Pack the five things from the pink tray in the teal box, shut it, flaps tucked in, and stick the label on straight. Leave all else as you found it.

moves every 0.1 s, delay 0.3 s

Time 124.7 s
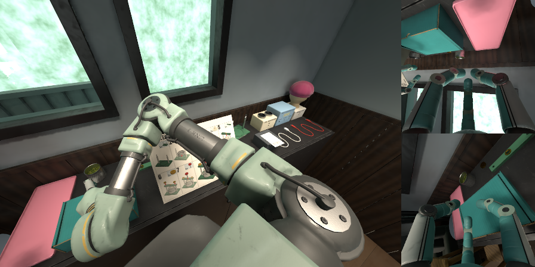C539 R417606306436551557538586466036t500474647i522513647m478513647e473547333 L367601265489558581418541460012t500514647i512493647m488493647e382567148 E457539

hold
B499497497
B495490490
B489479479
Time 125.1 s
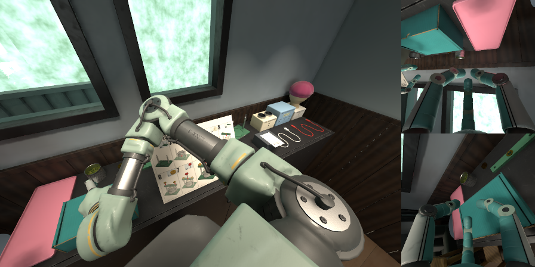C539 R417607306435550557538587467036t500474647i522513647m478513647e473549334 L367601265489558581418541459012t500514647i512493647m488493647e382567148 E457539

B483469468
B478459459
B474452451
B470447446
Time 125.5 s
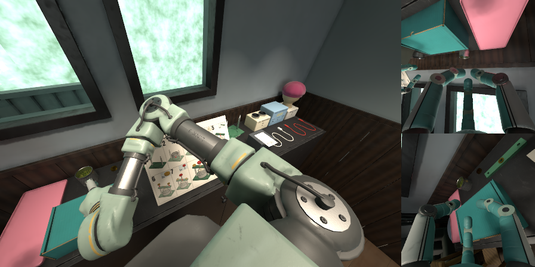C539 R418607307436550558538586467036t500474647i522513647m478513647e473549334 L369602266489558581418542460012t500514647i512493647m488493647e384567147 E457539

B468445443
B468444442
B469446443
B472449447
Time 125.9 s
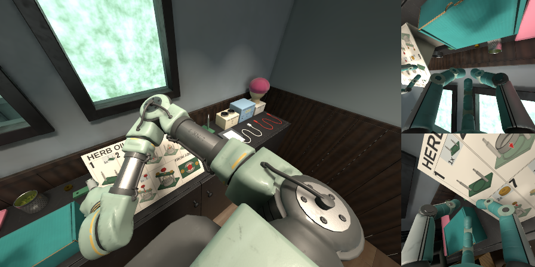C539 R418606307435550557537587467036t500474647i522513647m478513647e474548334 L368601266489558581418541460012t500514647i512493647m488493647e383567147 E457539

B475455453
B479462461
B485471471
B491482481
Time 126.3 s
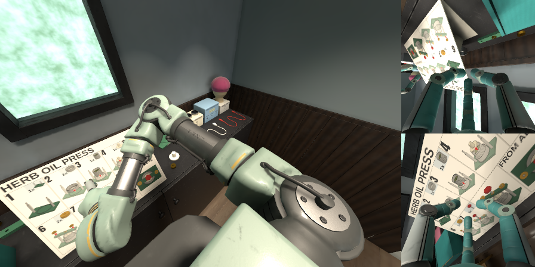C539 R416606306435550557537587467036t500474647i522513647m478513647e467549332 L367601265489558581418541459012t500514647i512493647m488493647e380567144 E457539

hold
hold
hold
hold
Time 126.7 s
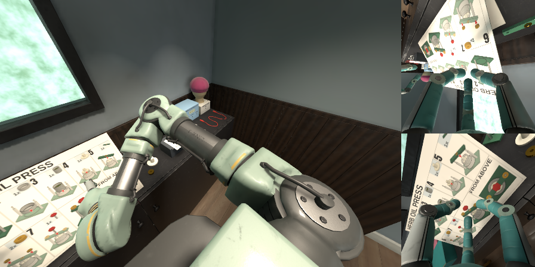C539 R416606306435550557537587467036t500474647i522513647m478513647e470549333 L366601265488558581418540459012t500514647i512493647m488493647e380567146 E457539

hold
hold
hold
hold
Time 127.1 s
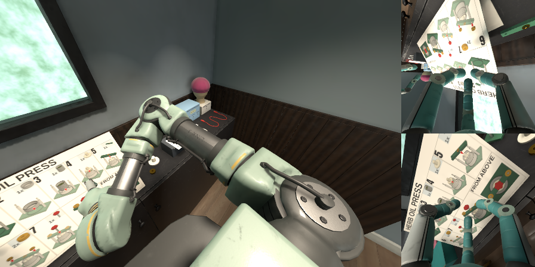C539 R417607306435550557538586467036t500474647i522513647m478513647e474549334 L368602266489558581418541460012t500514647i512493647m488493647e383567148 E457539

hold
hold
hold
hold
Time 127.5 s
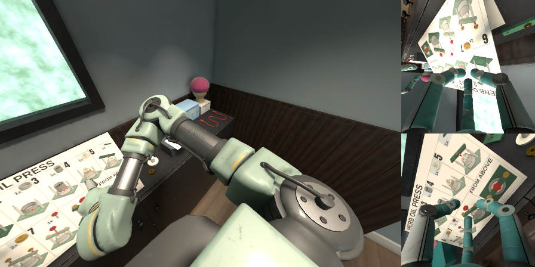C539 R416606306435550557538587467036t500474647i522513647m478513647e473549334 L367601265489558581418541459012t500514647i512493647m488493647e382567148 E457539

hold
R513497518494497500500
R523496536487493500500
R532494552482491500500
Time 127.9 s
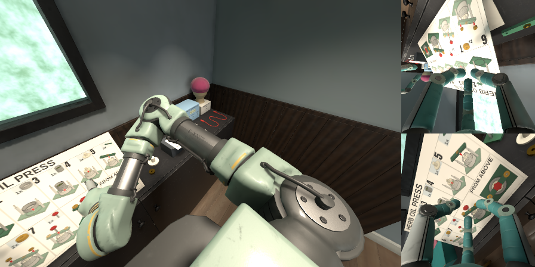C539 R417607306435550557538587467036t500474647i522513647m478513647e473549334 L367601265489558581418541459012t500514647i512493647m488493647e382567148 E457539

R536493556481489500500
R537492556481489501500
R537493555482489501500
R538495553485490502500
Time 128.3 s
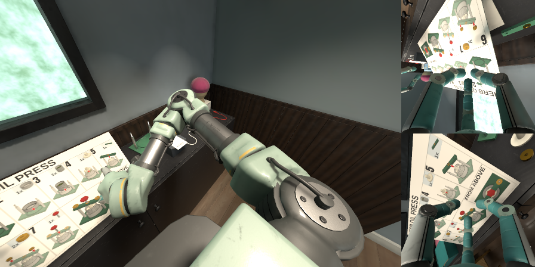C539 R424606318432558546541581457036t500474647i522513647m478513647e490549347 L368601266489558581418541460012t500514647i512493647m488493647e383567148 E457539

R540499553489492502500
R543503551493495502500
R545507550497497502500
R546511546502500502500
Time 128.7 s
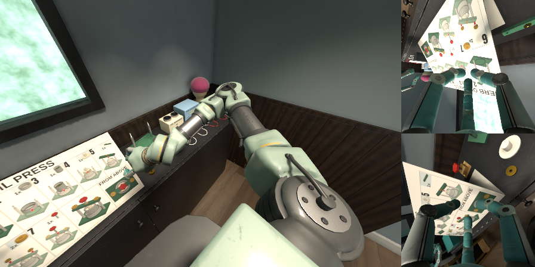C539 R435605335428564526546572448036t500474647i522513647m478513647e527548360 L367601265489558581418541460012t500514647i512493647m488493647e382567147 E457539

R547516543506502502500
R548519540511504502500
R549522538514506502500
R550523536516507502500
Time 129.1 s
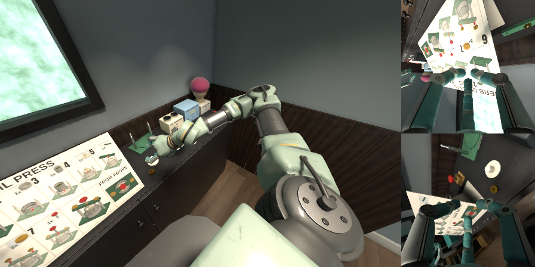C539 R449608352426563522545572447036t500474647i522513647m478513647e555550359 L367601265489558581418541459012t500514647i512493647m488493647e382567147 E457539

R550523535517508503500
R550523535517508503500
R548524535517508503500
R542527533516508503500
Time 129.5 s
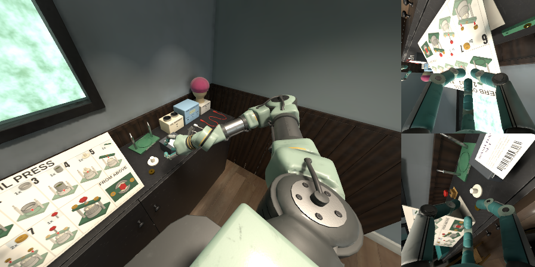C539 R465615365426557536540580456036t500474647i522513647m478513647e572557354 L367601265489558581418541459012t500514647i512493647m488493647e382567147 E457539

R533530530514506502500e507513494
R517532523509504501500e494515501
R503531516505502501500e486515506
R497522508
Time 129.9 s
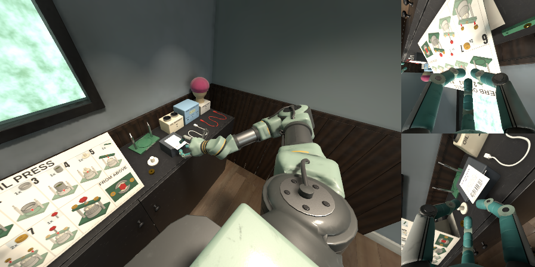C539 R480623378429546553534589468036t500474647i522513647m478513647e584563348 L367601265489558581418541459012t500514647i512493647m488493647e381567148 E457539

R497511503
hold
hold
hold
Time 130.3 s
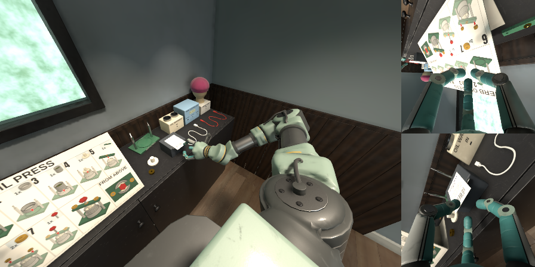C539 R482633383429542557532591473036t500474647i522513647m478513647e581567349 L367601265489558581418541459012t500514647i512493647m488493647e382567147 E457539

hold
hold
hold
R499499500
hold
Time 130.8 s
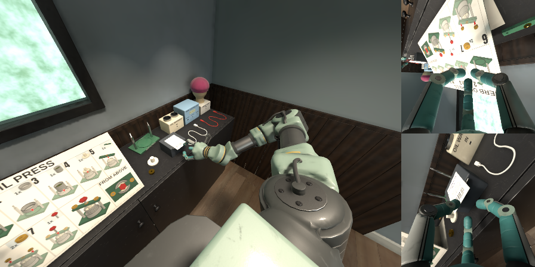C539 R482633383430542557532591473036t500474647i522513647m478513647e581568349 L367601265489558581418541459012t500514647i512493647m488493647e382567148 E457539

hold
hold
R501499499
hold
hold
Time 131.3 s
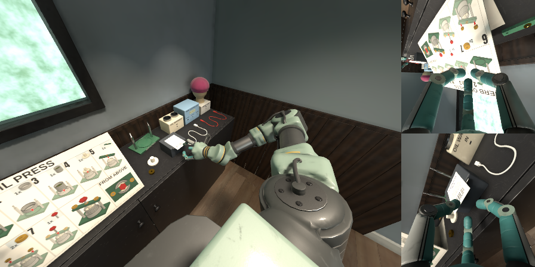C539 R481634383430542557532591473036t500474647i522513647m478513647e580568349 L367601265489558581418541459012t500514647i512493647m488493647e382567148 E457539

R496498502501499500500
R492497505
R488497507
R487498508500499499500
R488498509
R488498509
R492498507
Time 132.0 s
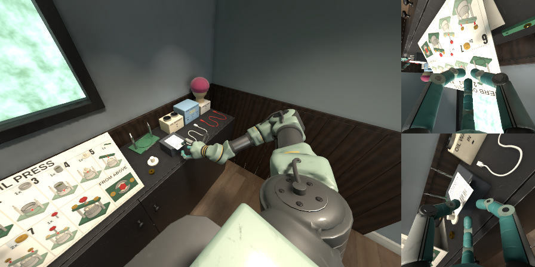C539 R478633385429542557533591474036t500474647i522513647m478513647e579568350 L367601265489558581418541459012t500514647i512493647m488493647e382567148 E457539

hold
hold
hold
hold
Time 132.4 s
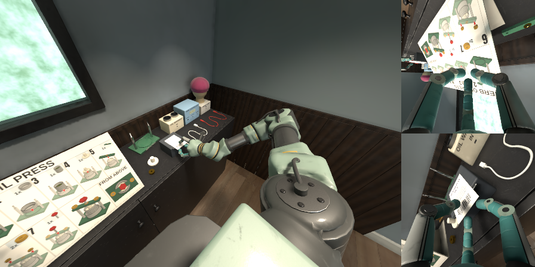C539 R475633388429542556534591474036t500474647i522513647m478513647e575569352 L367601265489558581418541459012t500514647i512493647m488493647e382567148 E457539

Rt500506500i495497500m505498500
hold
Rt500506500i495497500m505497500
R500498499t500506500i495497500m505497500
Rt500506500i495497500m504497500
Rt500506500i495497500m505497500
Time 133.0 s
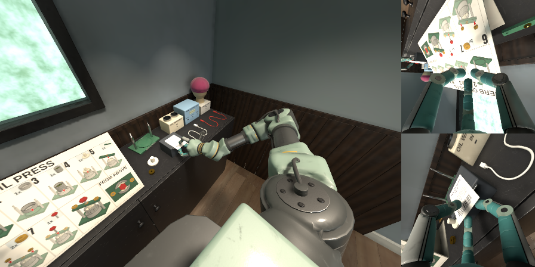C539 R475633388429542556534591474029t500478647i519512647m480512647e575569352 L367601265489558581418541459012t500514647i512493647m488493647e382567147 E457539

R500498500t500506500i495497500m505497500
Rt500506500i495497500m505497500
R500498500500500501500t500506500i495497500m505497500
Rt500506499i495497499m505497499
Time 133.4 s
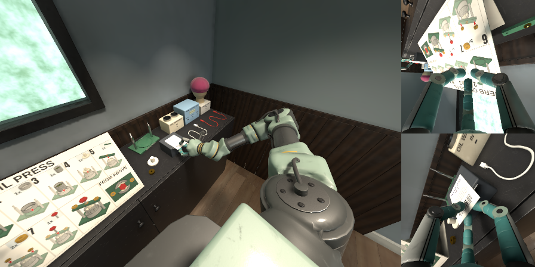C539 R474633388429542556534591474016t500485647i514508647m485509647e575569352 L367601265489558581418541459012t500514647i512493647m488493647e382567148 E457539

R500498500t500501499i494496499m505497499
R500498500i494496499m506496499
hold
R500498500t500507497i495496496m505497496
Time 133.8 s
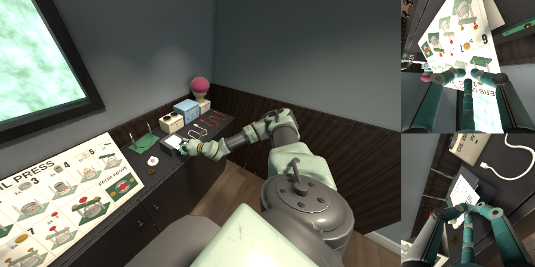C539 R474633388429542556533591474006t500491648i509506648m490506647e575569352 L367601265489558581418541459012t500514647i512493647m488493647e382567148 E457539

Rt500511495i490494492m509494493
Rt500514493i486491489m513492490
hold
hold
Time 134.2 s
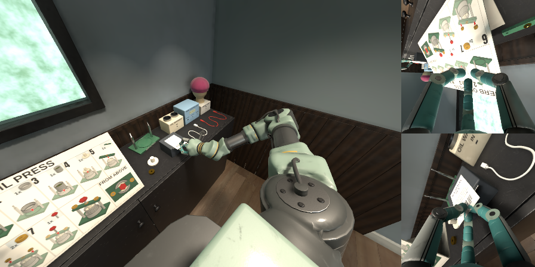C539 R474632389429542556533591474001t500490647i507504648m493504647e575569352 L367601265489558581418541459012t500514647i512493647m488493647e382567148 E457539

R501490499 L501499499
R501482499
R501474498i487492491
R502470498
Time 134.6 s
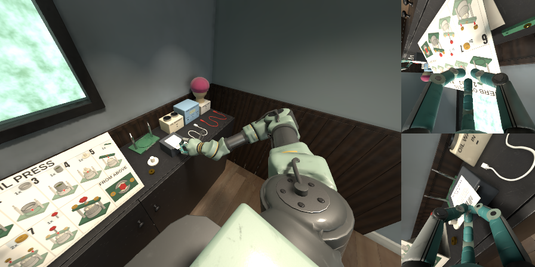C539 R474632389429542556533591474000t500492646i506504646m494504646e575569352 L367601265489558581418541459012t500514647i512493647m488493647e382567148 E457539

R503465498500501500500
R502460498
R498455496
R491450495499502500500e500479502
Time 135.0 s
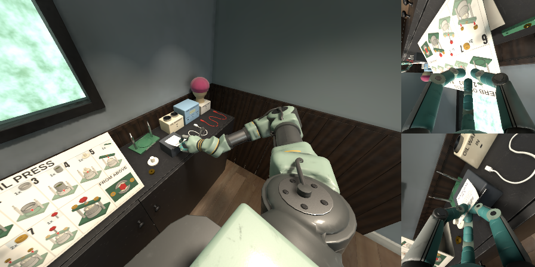C539 R474626388429542556533591474000t500492646i505504646m494504646e577565351 L367601265489558581418541459012t500514647i512493647m488493647e382567147 E457539

R478447492499505499500e483477510
R465446489498507498500e465476518
R456446486498509498500e449473521 Le499500502
R452447485498509498500
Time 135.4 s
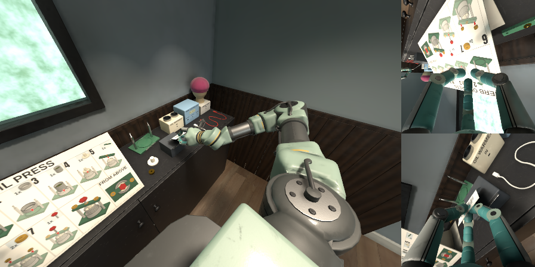C539 R473612388430542557533591473000t500492646i505504646m494504646e580559351 L367601265489558581418541459012t500514647i512493647m488493647e382567147 E457539

R451447486498510498500
R452446486498510497500
R452446486498510497500
R452446485498510498500
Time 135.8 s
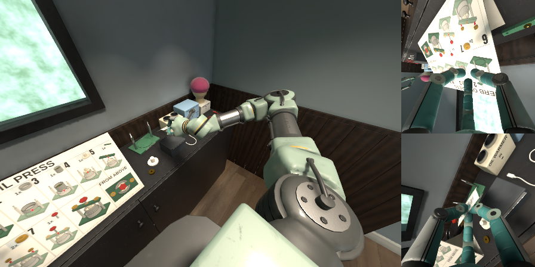C539 R461595384436545562531589468000t500492646i505504646m494504646e566551356 L367602265489558581418541459012t500514647i512493647m488493647e382567148 E457539

R452446486498510498500
R454449487498509498500e436456489
R468463490499507498500
R483479493
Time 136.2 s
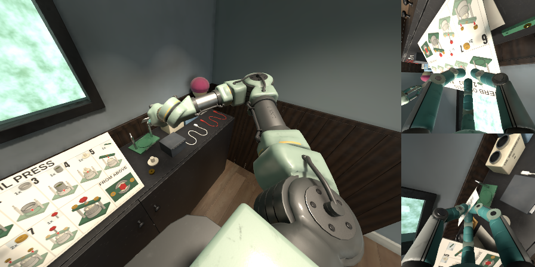C539 R445577380444548568530588463000t500492646i505504646m494504646e545538359 L367601265489558581418541459012t500514647i512493647m488493647e382566147 E457539

hold
hold
R503499501500500501500
hold
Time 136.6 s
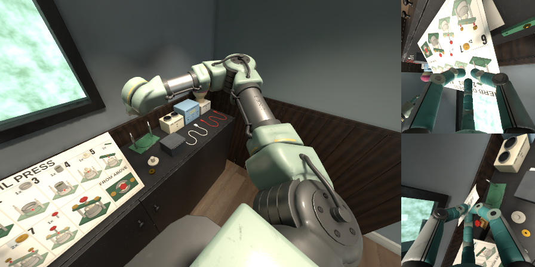C539 R433564377451550571529586459000t500492646i505504646m494504646e529526357 L367602265489558581418541459012t500514647i512493647m488493647e382566148 E457539

R501499500
B500502502
B500510508
B499521517
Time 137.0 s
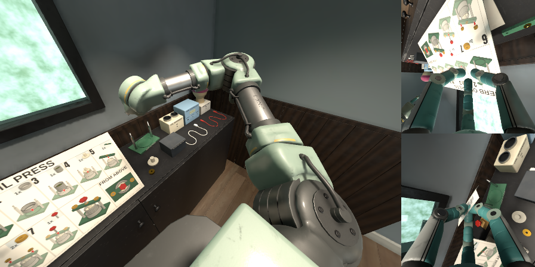C539 R432564377451550572528587459000t500492646i505504646m494504646e528526356 L367601265489558581418541459012t500514647i512493647m488493647e382566147 E457539

B499532526
B498542533
B497550539
B497556544
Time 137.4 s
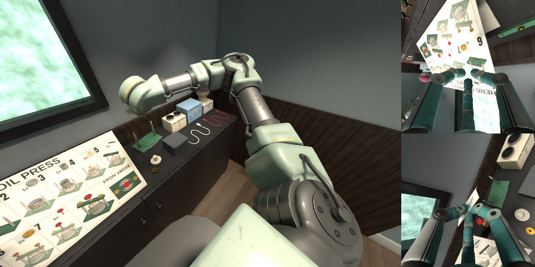C539 R432564377451550571528586458000t500492646i505504646m494504646e526526354 L367601265488558581418540459012t500514647i512493647m488493647e380566145 E457539

B497559547
B496560548
B496559548
B496556546
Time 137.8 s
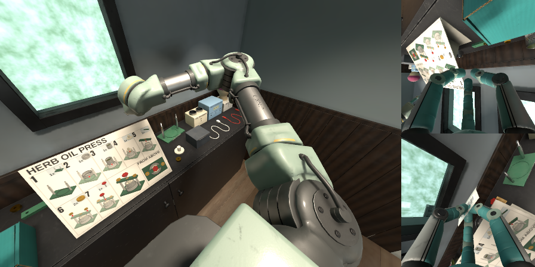C539 R432564376451550572528587459000t500492646i505504646m494504646e527526356 L367602265489558581418541459012t500514647i512493647m488493647e382566147 E457539

B497551542
B497545536
B498536529
B499526521
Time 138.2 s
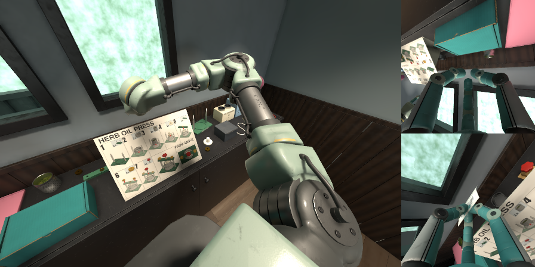C539 R433564377451550572528587459000t500492646i505504646m494504646e529526356 L368601265489558581418541460012t500514647i512493647m488493647e383566147 E457539

B500515512
hold
hold
hold
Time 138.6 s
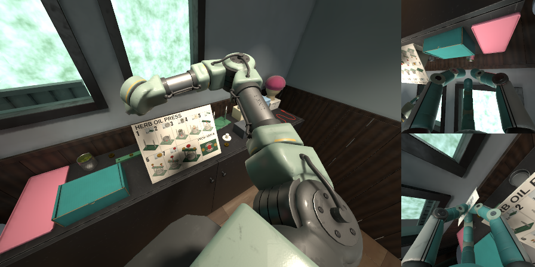C539 R433564378452550572528587459000t500492646i505504646m494504646e530526358 L368602266489557581418541460012t500514647i512493647m488493647e383567149 E457539

hold
hold
hold
hold
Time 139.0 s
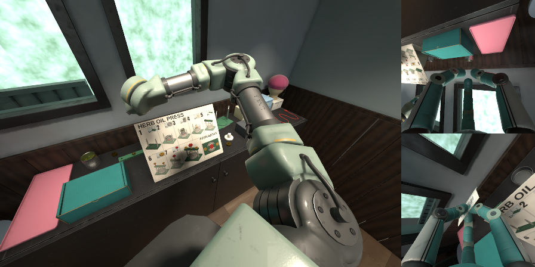C539 R433564377451550572528586458000t500492646i505504646m494504646e528526356 L367601265489558581418541460012t500514647i512493647m488493647e381567147 E457539

hold
hold
hold
hold
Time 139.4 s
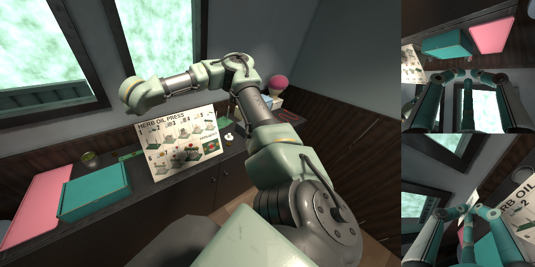C539 R432564377451550572528587459000t500492646i505504646m494504646e528526357 L367602265489558581418541460012t500514647i512493647m488493647e382566148 E457539

hold
hold
E513501
E539503
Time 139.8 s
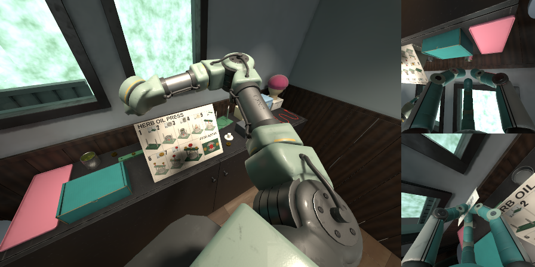C539 R432564377451550572528587459000t500492646i505504646m494504646e528526356 L367601265489558581418541460012t500514647i512493647m488493647e382566147 E457539

E574506
E605509
E625510
E629511
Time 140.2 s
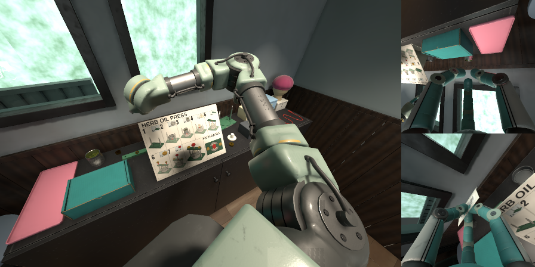C539 R440564380455550574526587457000t500492646i505504646m494504646e534526355 L369601272493558581416541464012t500514647i512493647m488493647e378566154 E460539

Ri488492491m511492492 E617510
E590508
Ri489492492 E554504
hold
